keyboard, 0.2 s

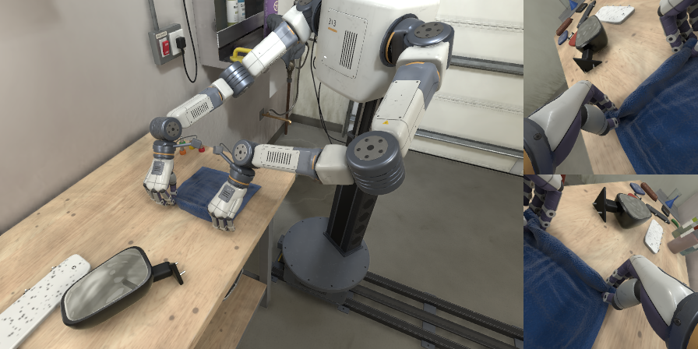R -277 655 650, 7 100 2, -26 4 -96, 4, tips 15 30 125, 22 49 125, 4 50 126, -13 47 122, -28 49 109. L -110 655 565, -2 100 6, 62 -4 78, 4, tips 15 -30 125, 21 -50 125, 4 -50 126, -12 -47 122, -28 -49 110. Base. Camera 671, 0 64 77, 100 0 0

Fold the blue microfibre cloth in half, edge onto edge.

R> d1 r13 w2 k2 j1 x4 thumb 0 9 -2 index -1 -2 -1 middle 0 0 -1 L> d1 r12 w2 k2 j1 x4 thumb 1 -9 -3 index -1 3 -2 middle 0 2 -1
